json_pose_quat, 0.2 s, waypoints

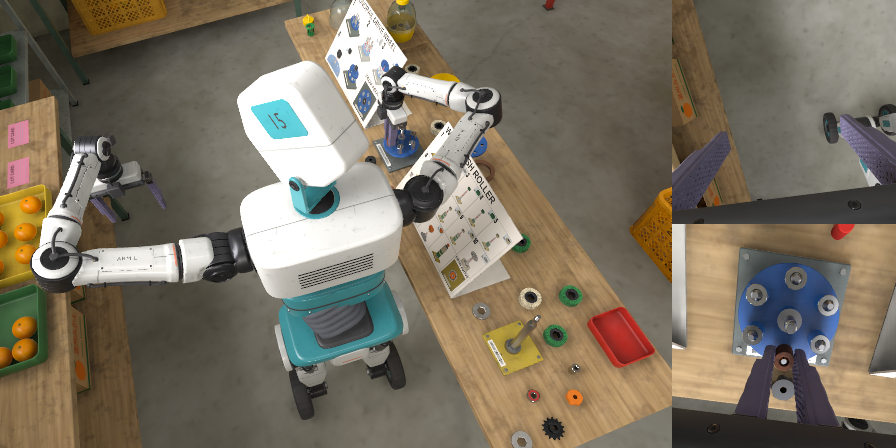R 491 -342 84, 0 0 -100, -100 -5 0, 21. L 355 455 240, 0 0 -100, 0 -100 0, 128. Base. Camera -510 86 1313, 51 -11 -85, -29 -96 -5
{"right": {"position": [0.491, -0.342, 0.084], "rotation": [0.001, 0.724, -0.690, -0.003], "gripper": 0.021}, "left": {"position": [0.355, 0.455, 0.240], "rotation": [0.000, -1.000, -0.001, 0.000], "gripper": 0.128}, "base": [0.000, 0.000, 0.000]}

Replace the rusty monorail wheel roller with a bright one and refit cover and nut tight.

{"right": {"position": [0.491, -0.342, 0.112], "gripper": 0.010}}
